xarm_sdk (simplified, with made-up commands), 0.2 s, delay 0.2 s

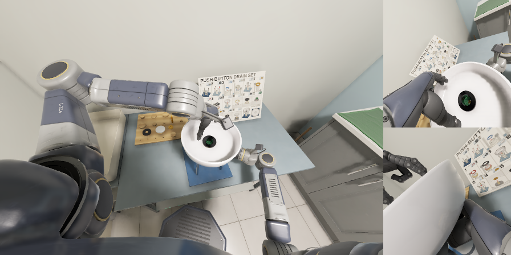R 403 5 138, -42 90 -14, 91 42 0, 13, tips 15 28 124, 15 67 125, 7 46 63, -10 43 56, -22 42 51. L 417 29 271, 0 0 -100, -93 38 0, 94, tips 15 7 124, 24 -101 125, 6 -103 125, -10 -40 66, -21 -39 60. Base. Head 13 52. Camera 106 17 659, 60 14 -79, 23 -97 0
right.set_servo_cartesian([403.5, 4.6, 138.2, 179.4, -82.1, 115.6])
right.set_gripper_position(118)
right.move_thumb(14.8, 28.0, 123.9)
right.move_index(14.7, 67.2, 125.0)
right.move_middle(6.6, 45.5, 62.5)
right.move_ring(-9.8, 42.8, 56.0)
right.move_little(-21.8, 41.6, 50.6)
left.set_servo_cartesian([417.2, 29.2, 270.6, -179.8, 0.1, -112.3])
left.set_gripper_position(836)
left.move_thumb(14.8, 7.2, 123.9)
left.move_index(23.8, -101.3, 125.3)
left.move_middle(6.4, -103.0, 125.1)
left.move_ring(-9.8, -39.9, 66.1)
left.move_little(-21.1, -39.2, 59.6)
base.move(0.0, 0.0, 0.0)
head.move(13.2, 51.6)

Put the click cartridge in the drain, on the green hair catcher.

right.set_servo_cartesian([403.7, 4.7, 137.7, 180.4, -82.0, 114.7])
right.set_gripper_position(4)
right.move_thumb(17.8, 63.0, 108.9)
right.move_index(21.7, 31.1, 108.0)
right.move_middle(6.6, 44.8, 63.4)
right.move_ring(-10.0, 42.6, 55.9)
right.move_little(-21.5, 41.6, 50.5)
left.set_servo_cartesian([479.2, 102.4, 282.9, -180.0, -0.1, -112.9])
left.set_gripper_position(460)
left.move_thumb(14.8, -17.7, 124.2)
left.move_index(23.8, -80.6, 125.6)
left.move_middle(6.4, -82.4, 125.1)
left.move_ring(-9.9, -39.7, 65.8)
left.move_little(-21.5, -39.2, 60.0)
